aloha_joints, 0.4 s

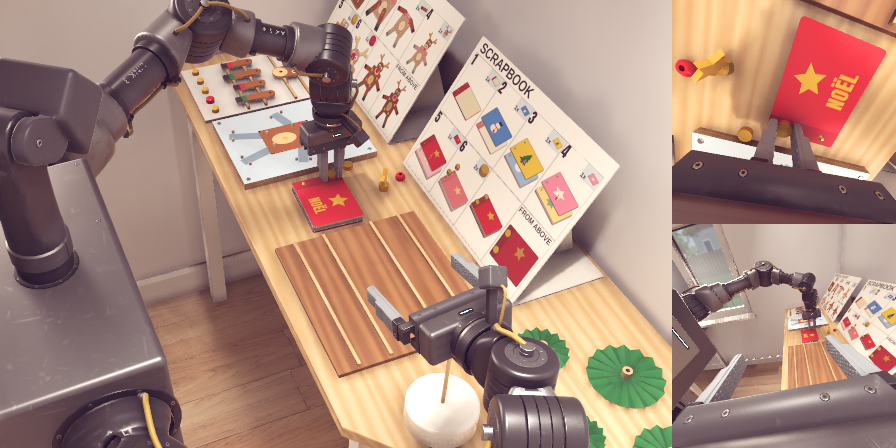R joints 59 42 -25 119 -60 26 -100, 460 -103 320, -3 98 -19, 100 4 3, 110. L joints 104 40 -130 70 -64 21 -149, 599 456 31, 0 0 -100, -100 -2 0, 20. Torso joints 632. Camera 60 -712 1078, 31 66 -68, 91 -42 1
[1.822, 0.694, -2.268, 1.213, -1.125, 0.362, -2.592, 0.18, 1.022, 0.729, -0.444, 2.075, -1.054, 0.456, -1.741, 1.00, 0.632]

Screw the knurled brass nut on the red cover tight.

[1.836, 0.687, -2.304, 1.221, -1.097, 0.380, -2.762, 0.16, 1.022, 0.729, -0.444, 2.075, -1.054, 0.456, -1.741, 1.00, 0.632]
